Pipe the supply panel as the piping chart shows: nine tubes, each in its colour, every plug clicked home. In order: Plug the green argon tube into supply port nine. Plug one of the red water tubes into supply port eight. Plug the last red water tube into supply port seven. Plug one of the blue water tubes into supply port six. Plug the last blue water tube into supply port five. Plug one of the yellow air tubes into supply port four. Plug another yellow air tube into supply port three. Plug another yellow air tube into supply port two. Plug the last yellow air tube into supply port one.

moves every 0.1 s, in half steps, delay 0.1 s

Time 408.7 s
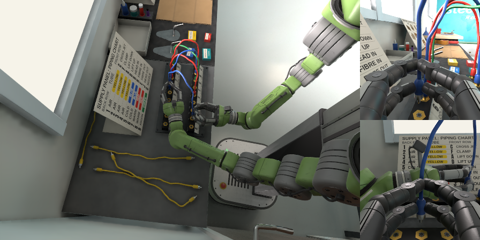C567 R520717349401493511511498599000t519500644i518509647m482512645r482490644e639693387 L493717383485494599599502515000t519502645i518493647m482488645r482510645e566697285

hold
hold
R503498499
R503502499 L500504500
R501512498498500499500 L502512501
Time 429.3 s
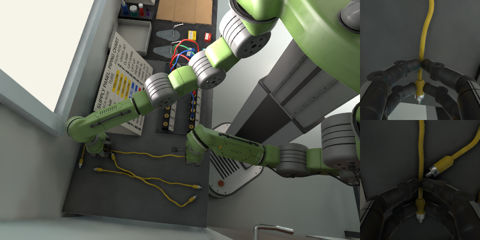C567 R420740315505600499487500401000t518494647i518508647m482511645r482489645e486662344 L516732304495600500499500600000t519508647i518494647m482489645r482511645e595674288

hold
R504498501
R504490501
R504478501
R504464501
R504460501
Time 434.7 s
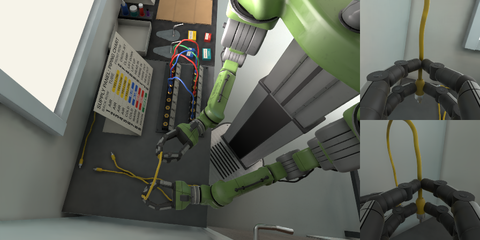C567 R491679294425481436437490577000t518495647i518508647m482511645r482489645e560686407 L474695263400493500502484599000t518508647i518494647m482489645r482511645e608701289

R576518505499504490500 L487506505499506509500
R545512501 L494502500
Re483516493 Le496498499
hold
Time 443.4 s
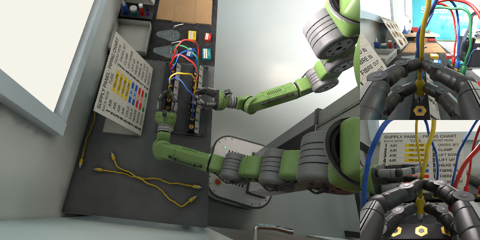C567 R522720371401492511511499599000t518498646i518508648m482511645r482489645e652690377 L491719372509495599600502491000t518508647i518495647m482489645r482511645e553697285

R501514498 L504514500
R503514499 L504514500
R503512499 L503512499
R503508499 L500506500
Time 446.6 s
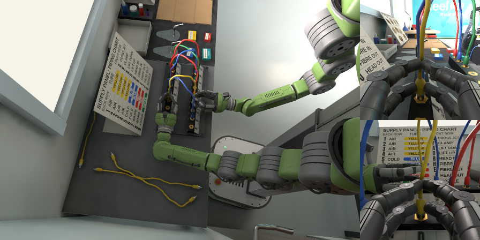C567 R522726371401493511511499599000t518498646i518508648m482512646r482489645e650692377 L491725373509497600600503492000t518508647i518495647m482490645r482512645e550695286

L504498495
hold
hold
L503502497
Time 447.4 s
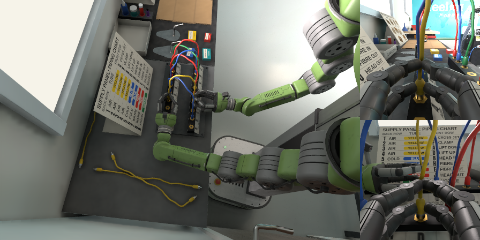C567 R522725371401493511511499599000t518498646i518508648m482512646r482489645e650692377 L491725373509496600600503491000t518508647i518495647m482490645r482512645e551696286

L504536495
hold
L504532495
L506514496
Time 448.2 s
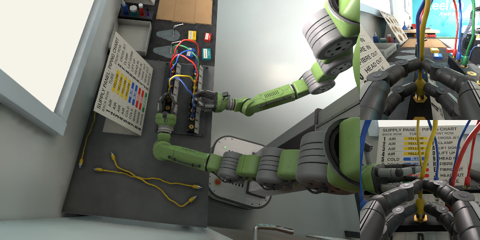C567 R522725371401493511511499599000t518498646i518508648m482511645r482489645e650692377 L491725373509497600600502491000t518508647i518495647m482490645r482512645e552696286

hold
hold
Rt501528480i500455464m500459471r500540472 Lt501468477i500542465m500539472r500459471
Rt501512491i500474483m500475487r500524487 Lt500483489i500524484m500523487r500476487
Rt501491499i500500496m500498498r500501498 Lt500503497i500497497m500500499r500498498
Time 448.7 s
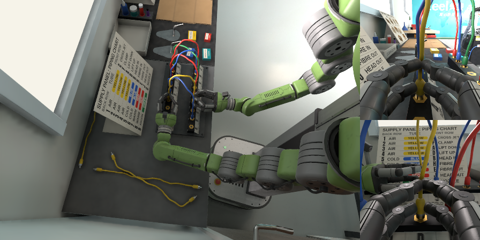C567 R522725371401493511511499599000t518498646i518508648m482512646r482489645e650692377 L491725373509497600600502491000t518509647i518495647m482490645r482512645e551696286

Rt501484501i500511499m500507501r500492501 Lt500510499i500487500m500492501r500507501
Rt501483502i500514500m500508501r500492501 Lt501511501i500485501m500491502r500508502
Rt500488502i500515502m500508502r500492502 Li500485502m500491502r500508502
Rt500497501i500505501m500504501r500497501 Lt500503501i500494501m500496501r500503501
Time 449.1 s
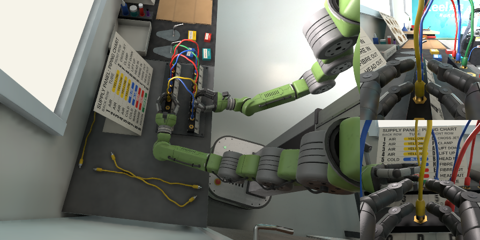C567 R522725371401493511511499599020t519481646i518517646m482517646r482482646e650692377 L491725373509496600600502491020t518519646i518483646m482482646r482518647e551696286

Rt500501500m500501500 Lt500499500i500499500
R513500494499500502500i500498500r500501500 L501500487i500502500m500501500
R534500490 L501500470501500498500i500502500
R552494484500504504500 L499496448503494499500
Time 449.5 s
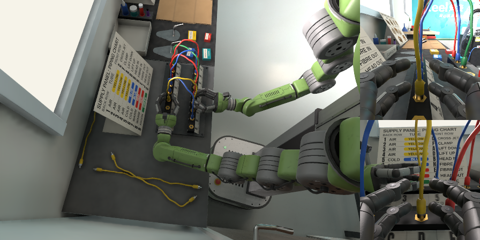C567 R524725370401493511511500599024t519480647i518520647m482519647r482480647e650692377 L491725371509496599600502491023t519519647i518480647m482480647r482520647e551696286

R556480479500508504500 L496486429504486501500
R539468473500510504500 L497476432505474504500
R510456463499508504500 L497468454505466504500
R496444455 L500468472505462504500
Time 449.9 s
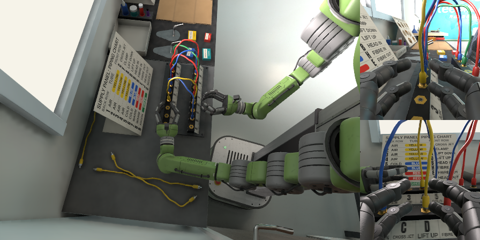C567 R533721366402490515515500599023t519481647i518520647m482520647r482481647e648688396 L490721359496495600600503504022t519519647i518481647m482481647r482520647e561699280

R497438458497500503500 L497466481506460507500
R500436461499496504500 L496468488506460507500
R501434466499496504500 L496468494506460507500r500499500
R498434467499496504500 L494468498508460507500
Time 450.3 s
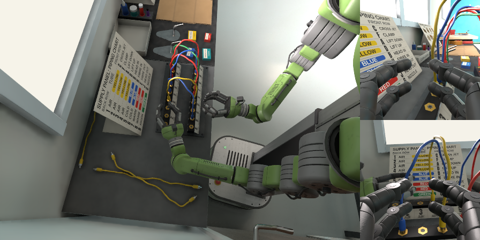C567 R532708357402489515515502599023t519481647i518520647m482520647r482481647e639688403 L488715355469491595595507532022t519519647i518481647m482481647r482520647e577702276

R493434463499496504500 L493472501508460507500
R491438464500496504500 L492482503507464505500
R491446468500496504500 L492494503504470501500
R494464478 L497500501500480500500
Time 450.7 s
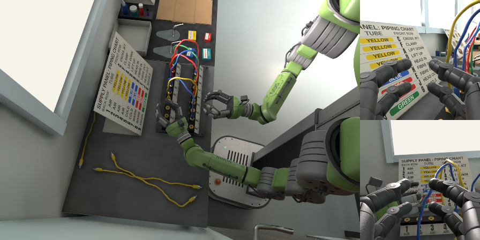C567 R531695350402487512512503599023t519481647i518520647m482520647r482481647e635687405 L485710355446486583583509556022t519519647i518481647m482481647r482519647e587702272

R498482488499498502500 L500500500500490500500
hold
hold
hold
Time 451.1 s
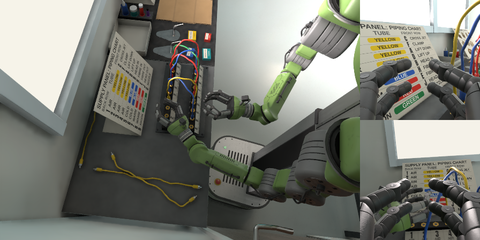C567 R530691348402486511511503599023t519481647i518520647m482520647r482481647e634688404 L485710356440486579579508561022t519519647i518481647m482481647r482519647e589702271

hold
hold
R501502498
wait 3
B500500502
B501498510
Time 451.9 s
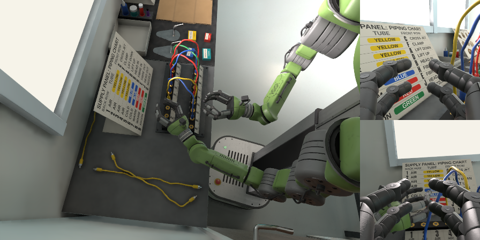C567 R530692348402486511511503599023t519481647i518520647m482520647r482481647e634688404 L485710356440486579579508561022t519519647i518481647m482481647r482519647e589702271

B503496521
B505494533
B507492543
B508490552
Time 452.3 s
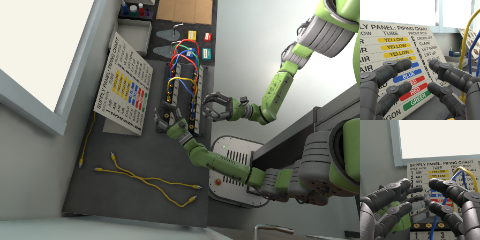C567 R528691345401485506505503600023t519481647i518520647m482520647r482481647e629688406 L482710350436486576575508565022t519519647i518481647m482481647r482519647e591702271

B509489561
B510488568
B511487574
B512486578
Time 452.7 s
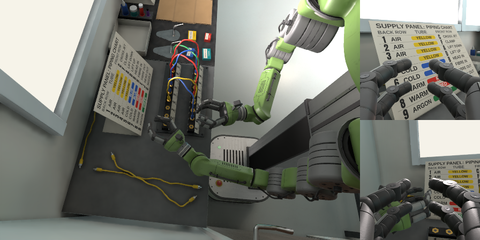C567 R522692335402486489488503599023t519481647i518520647m482520647r482481647e611688412 L476710332424486564563509577022t519519647i518481647m482481647r482519647e596702273

B512485581
B512485582
B512486581
B512486579
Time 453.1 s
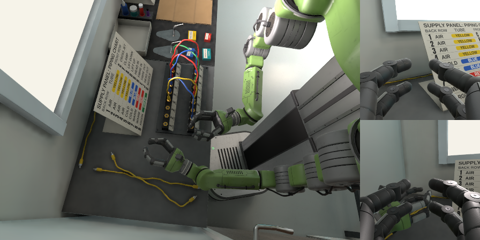C567 R516692320407486466465503594023t519481647i518520647m482520647r482481647e585688416 L473710306411486544543508590022t519519647i518481647m482481647r482519647e603702277

B512487576
L502500499 B511487570
B509489562
B508490554
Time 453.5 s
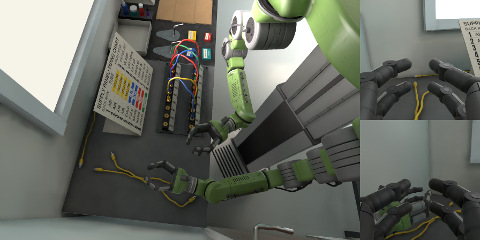C567 R514692304417486447446503584023t519481647i518520647m482520647r482481647e560688413 L475710281404486524523509597022t519519647i518481647m482481647r482519647e609702281

B507492545
B505493535
B503496524
B502498512
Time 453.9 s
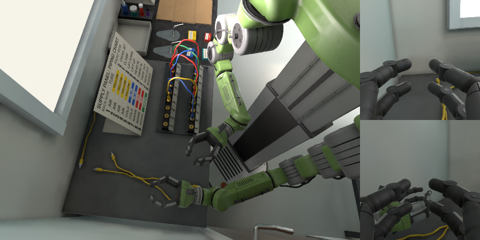C567 R515692295425486436435503576023t519481647i518520647m482520647r482481647e546688409 L479710267402486510509508599022t519519647i518481647m482481647r482519647e612702285

hold
hold
R497496497 L502500499
R474486486501496502500 L504510501501498497500
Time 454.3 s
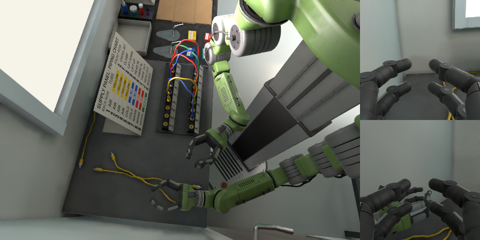C567 R515692293426486434433503574023t519481647i518520647m482520647r482481647e544688408 L480710264401486508507508599022t519519647i518481647m482481647r482519647e612702285

R444478474503492503500 L508522497502494493500
R417478466507488502500 L511530496502494489500
R406482464510484498500 L512532493502494487500
R401480462511482500500 L512532491503494486500
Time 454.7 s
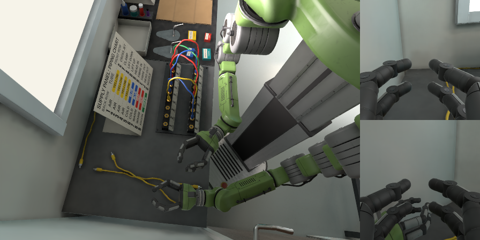C567 R505688288429486431430501571023t519481647i518520647m482520647r482481647e559688407 L481714264401490505505507600022t519519647i518481647m482481647r482519647e614702286

R398476460508480504500 L511528494503496484500
R399478456510478503500 L504522499502498482500
R399482451513478502500 L500518500503500480500
R401482451517476500500 L497512503503500478500
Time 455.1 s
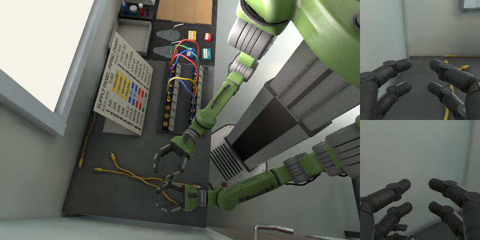C567 R484684279440490421421495561023t519481647i518520647m482520647r482481647e571690388 L483720263400501502502505600022t519519647i518481647m482481647r482519647e616701287

R402482453522474496500 L496508506501500474500
R409486461528474496500 L495502508502500471500
R416488469530474495500 L494500506504500469500
R427492482528472496500 L497496503503496467500
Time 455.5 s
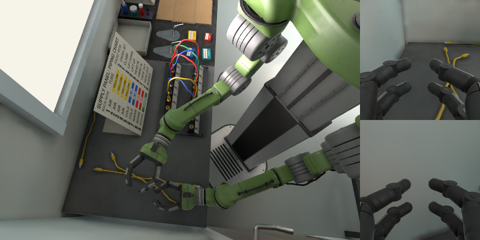C567 R465682268455502411411488545023t519481647i518520647m482520647r482481647e556682368 L482723264402519503503503600022t519519647i518481647m482481647r482519647e615696286

R436494494529472498500 L500492500503494467500
R445498507529472498500 L504488501503490467500
R454498519527472499500 L509488501503488467500
R462502531528472501500 L514488503502486465500
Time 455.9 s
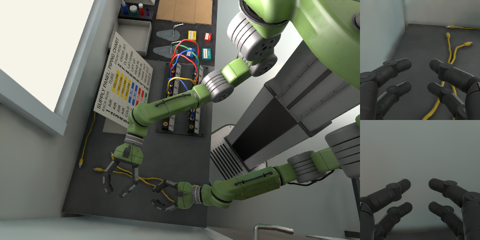C567 R451681265474521406404482523023t519481647i518520647m482520647r482481647e536677358 L482723264409541500500500600022t519519647i518481647m482481647r482519647e612685285

R468508541530472500500 L517488505505484466500
R472514551530472500500 L521488505505480466500
R474520556530474502500 L524492506505480466500
R479526561530476502500 L528492507505480468500e483486495
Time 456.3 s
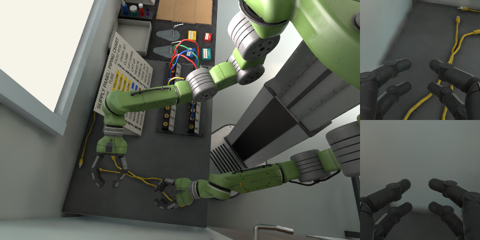C567 R444684273493539408402480499023t519481647i518520647m482520647r482481647e521670356 L485721264422562492488498599022t519519647i518481647m482481647r482519647e610677284

R487530562532476501500 L534494507505482468500e482498498
R492536560535480502500 L538496505506482470500e482502498
R495540555536484504500 L539498503508482469500e478500497
R496542548538486505500 L539500503509482471500e476500498
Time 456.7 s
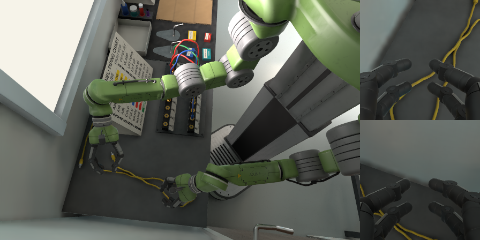C567 R440691286507559419404481478023t519481647i518520647m482520647r482481647e511663356 L492721265439578485474499597022t519519647i518481647m482481647r482519647e607675283

R499544543538488505500 L539502501511482471500e474498499
R498548535538492505500 L536506500511484472500e473500497
R495550527539494507500e493498492 L533506497512486474500e471504498
R490550521541494506500 L530508494512486474500
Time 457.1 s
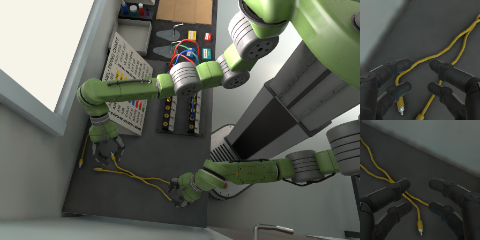C567 R439702296510578438407485466023t519481647i518520647m482520647r482481647e507661355 L501722265458589484462499592022t519519647i518481647m482481647r482519647e603675283

R488552515541494506500 L529510492512486474500
R486554509539496507500 L528512488513486476500
R487556505539498507500 L524512485513486476500
R484556504539498507500 L524512483513488476500
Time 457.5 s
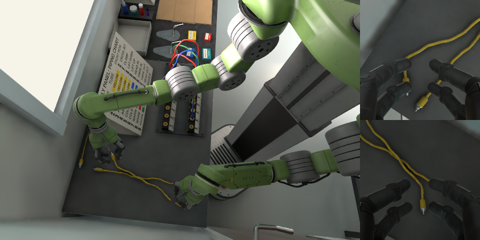C567 R436714301509592463409492459023t519481647i518520647m482520647r482481647e504661350 L507724263476596488452499588022t519519647i518481647m482481647r482519647e598674282

R484554502537498508500 L521512482513488478500
R487546498532498507500 L517512483510490481500
R491534499526500508500 L513508484507492485500
R496516499515500505500 L510504492505496492500
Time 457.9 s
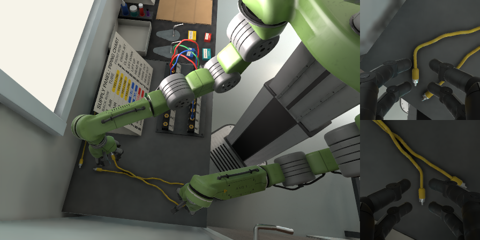C567 R433725302505599488410499456023t519481647i518520647m482520647r482481647e500660342 L511727260492600495445500583022t519519647i518481647m482481647r482519647e592671280

L506500498
hold
R504498501
R502504499 L503502501
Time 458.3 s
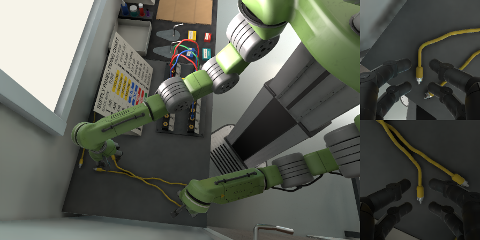C567 R432727302503600495410500456023t519481647i518520647m482520647r482481647e499660340 L513728259496600498443500582022t519519647i518481647m482481647r482519647e590670279

R502530499 L502528499
R504554499 L502552499498498501500
R504556501 L503556501
R503544501499500503500 L503544501
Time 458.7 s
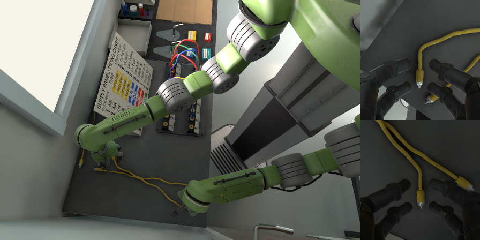C567 R432733302503600495410501456023t519481647i518520647m482520647r482481647e499663339 L513733259496600497443500582022t519519647i518481647m482481647r482519647e590672279

R503530501 L503530501500500500500
R503520501 L503522501
R503508501
L504506501
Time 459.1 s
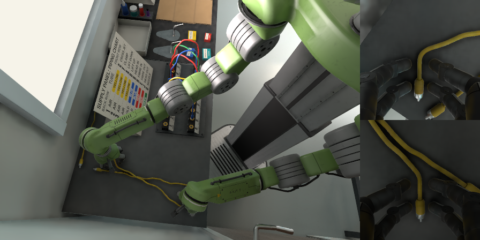C567 R432740302502600494410499456023t519481647i518520647m482519646r482481646e499665339 L512740259496600497442500582022t519519647i518481647m482481647r482519647e590674279

R503508501m500499500
Rt500503500i500497500m500498500r500502500 Lt500497500i500503500m500503500r500497500
Rt500505500i500495500m500496500r500504500 Lt500495500i500505500m500505500r500495500
Rt500505500i500495500m500496500 Lt500495500i500505500
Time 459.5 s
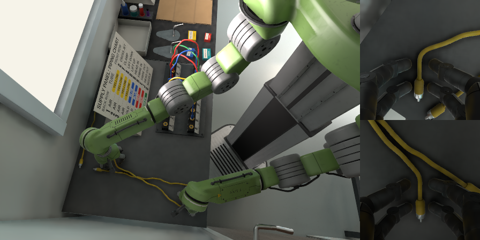C567 R432740302502600495410499456022t519481647i518519647m482519646r482481646e499665339 L513740259496600497442500582021t519518647i518481647m482481647r482519647e590674279

Rt500505500i500494500m500496501 Lt500495500i500505500m500505500r500495500
Rt500505500i500494500m500496501r500503501 Lt500495500i500505500m500505500r500495500
Rt500505500i500494500m500496501r500503501 Lt500495500i500505500
Rt500505500i500494500m500495500r500504501 Lt500495500i500505500m500499500r500501500
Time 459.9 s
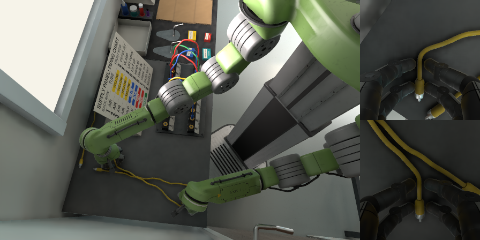C567 R432740302501600495410499456009t519488647i518513647m482516647r482484646e499665339 L513740259496600497442500582008t519512647i518487647m482486646r482514646e590674279

Rt500505500i500494500m500494500r500505500 Lt500495500i500505500m500499500r500501500
Rt500505500i500494500m500494500r500505500 Lt500495500i500505500
Rt500506500i500493499m500499500r500501500 Lt500494499i500506499
Rt500507499i500492499m500500499 Lt500493499i500507499
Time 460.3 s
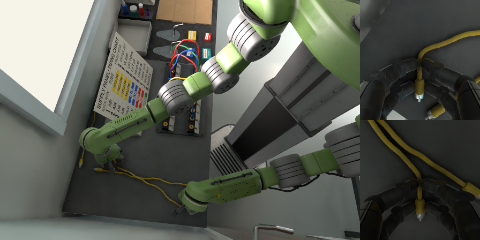C567 R432740302501600495410499456000t519492648i518508648m482513647r482486647e499665339 L513740259496600497442500582001t519507648i518491648m482486646r482514646e590674279

Rt500509496i500487494m500488496r500511496 Lt500497499i500508499
Rt500523487i500467480m500469484r500530485 Lt500484492i500522489m500518492r500482492
Rt500534476i500454462m500455468r500544469 Lt500471482i500539473m500536479r500464479
Rt499537472i500451456m500452462r500547463 Lt500462472i500548457m500546465r500454465
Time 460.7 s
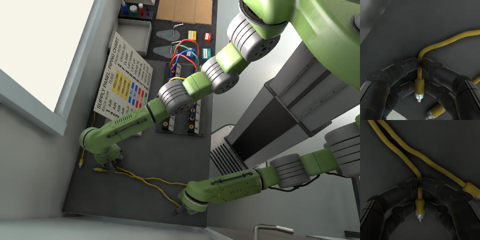C567 R432740302501600494410499456000t519493648i518507648m482511647r482488646e499665339 L513740259496600497442500582000t519507648i518492648m482487646r482513646e590675279

Rr500547464 Li500548458m500545466
Rt500533475i500452458m500453463 Lr500456466
Lt500466474r500457467
hold
Li500547459
R505502502 L503498501
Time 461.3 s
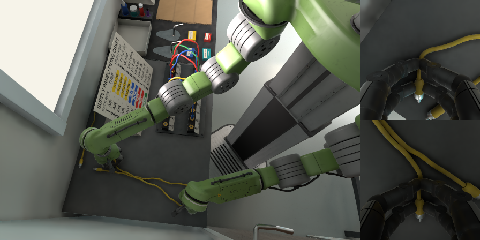C567 R432740302501600494410499456000t519496646i518506648m482510646r482488646e499665339 L513741259496600497442500582000t519504647i518493647m482488645r482511645e590675279

R505494502 L503490501
R504480501 L502476499
R503466501 L502466499e497496499
R504460501 L503460501e497500499
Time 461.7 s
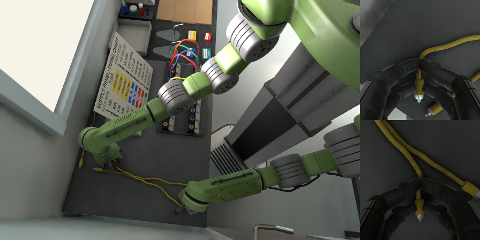C567 R432738302502600494410499456000t519496646i518506648m482510646r482488646e499665340 L513738259496600497443500582000t519504647i518493647m482488645r482511645e590674279

R504462501 L503464501
R503476501 L503476501
L502492499
hold
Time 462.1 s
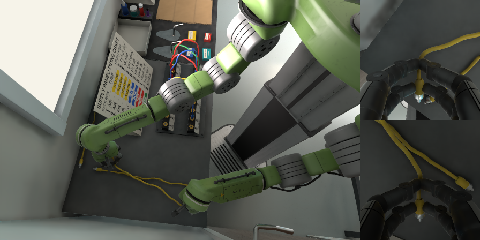C567 R432732302502600494410499456000t519496646i518506648m482510646r482488646e500663340 L513732259496600497442500582000t519504647i518493647m482488645r482511645e590673279

hold
hold
hold
R504496501
L504498501
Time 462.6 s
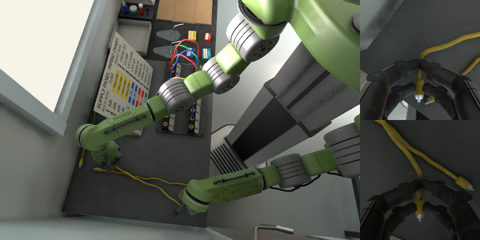C567 R432732302502600494410500456000t519496646i518506648m482510646r482488646e500663340 L513732259496600497442500582000t519503647i518493647m482488645r482511645e590673279

hold
R502498499
hold
hold
R503498501
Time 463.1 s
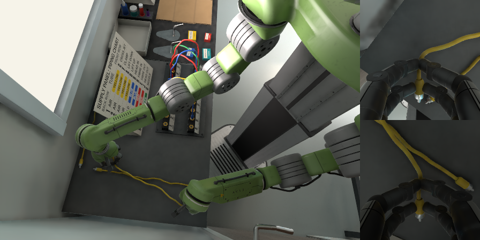C567 R432732302502600494410500456000t519496646i518506648m482510646r482488646e500662340 L513732259496600497442500582000t519503647i518493647m482488645r482511645e591673279

R499490498496498499500 L501496504495504504500
R492478495487496500500 L503490509488512509500
R485464493477494502500 L505482515481518511500
R482454492472494504500 L505474519476522515500
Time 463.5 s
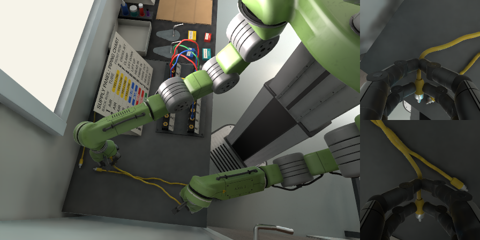C567 R431729300502599488411497454000t519497646i518506648m482510646r482488646e499662341 L513730260492599491447503585000t519503646i518493647m482488645r482511645e593674280

R482448492469494503500t499532476 L505468519473522518500
R483444489467494503500 L504464518473522518500
R485440488465494504500 L497462516473520518500
R489436487465498504500 L488460515473518520500
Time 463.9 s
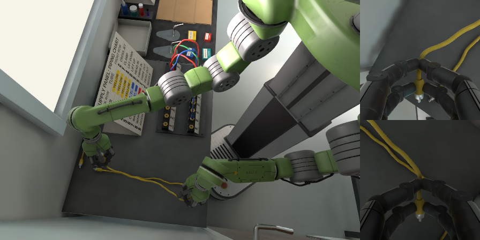C567 R427718298501594466413484453000t519497646i518506648m482510646r482488646e498660345 L513723263477594475460514591000t519503646i518493647m482488645r482511645e603675283

R494432483463502503500 L478460515474516522500
R499430481460504500500i500452457 L467462514475514524500
R501432480461506497500 L462464512477512523500
R500436477462508495500 L457464511479510525500
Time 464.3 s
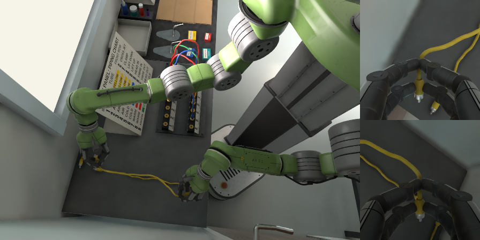C567 R425703294499582442413471460000t519498645i518506648m482510646r482488646e500660351 L507715266459583461467526591000t519503646i518493647m482488645r482511645e608677283

R497442475462512495500 L457464509482510526500
R497446475462514495500 L455464506484510527500
R495444474462516495500 L456464503487510528500
R494446470463516492500 L457466499489512529500
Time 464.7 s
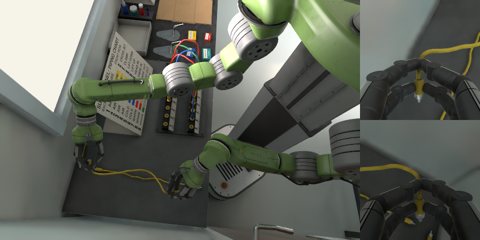C567 R424691288496563423409465477000t519498645i518506648m482510646r482488646e501660354 L496707267443569455468532589000t519503646i518493648m482488645r482511645e607680283

R494450466466518493500 L457466494491514529500
R493452464466520493500 L460468489493514528500
R496452461466522495500 L463468486496514529500
R498452458467524497500 L466470483498516530500
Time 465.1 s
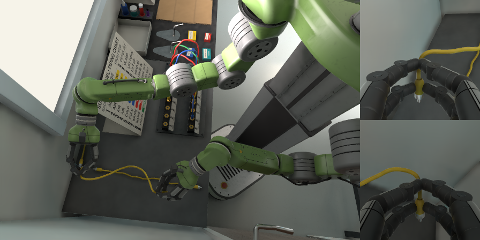C567 R422680280487543411406467498000t519498645i518506648m482510646r482488646e504663355 L486699266427553457470531590000t519503646i518493647m482488645r482511645e607682283

R504452458470526498500 L470470483500518530500
R509454461470528498500 L476470481502520529500
R517462466471528498500 L483472483502520529500
R524468472472530499500 L488474483504518528500
